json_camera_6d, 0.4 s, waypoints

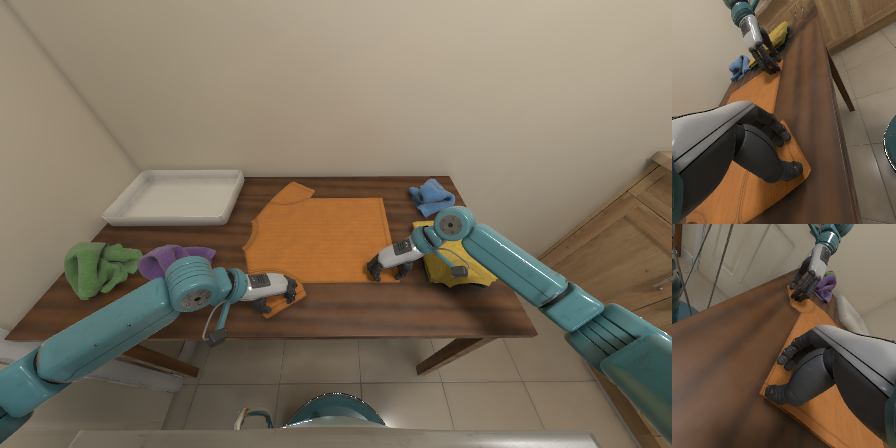R 138 138 593, 0 66 75, -100 0 0, 36, tips 15 21 124, 21 72 125, 4 73 126. L -141 194 546, 0 66 75, -85 40 -35, 36, tips 15 -21 124, 21 -72 125, 4 -72 125. Base. Head 0 49. Camera 1353, 0 -66 -75
{"right": {"position": [0.138, 0.138, 0.593], "rotation": [0.003, 0.750, -0.662, -1.000, 0.002, -0.001], "gripper": 0.036, "thumb": [0.015, 0.021, 0.124], "index": [0.021, 0.072, 0.125], "middle": [0.004, 0.073, 0.126]}, "left": {"position": [-0.141, 0.194, 0.546], "rotation": [0.532, 0.637, -0.558, -0.847, 0.400, -0.350], "gripper": 0.036, "thumb": [0.015, -0.021, 0.124], "index": [0.021, -0.072, 0.125], "middle": [0.004, -0.072, 0.125]}, "base": [0.000, 0.000, 0.000], "head": [-0.001, 0.849]}

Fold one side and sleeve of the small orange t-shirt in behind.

{"right": {"position": [0.137, 0.140, 0.595], "rotation": [0.002, 0.750, -0.662, -1.000, 0.002, -0.001], "gripper": 0.030, "thumb": [0.015, 0.027, 0.123], "index": [0.021, 0.068, 0.125], "middle": [0.004, 0.070, 0.125]}, "left": {"position": [-0.142, 0.196, 0.548], "rotation": [0.533, 0.636, -0.558, -0.846, 0.398, -0.355], "gripper": 0.031, "thumb": [0.015, -0.026, 0.124], "index": [0.021, -0.071, 0.125], "middle": [0.004, -0.070, 0.125]}, "base": [0.000, 0.000, 0.000], "head": [0.001, 0.850]}
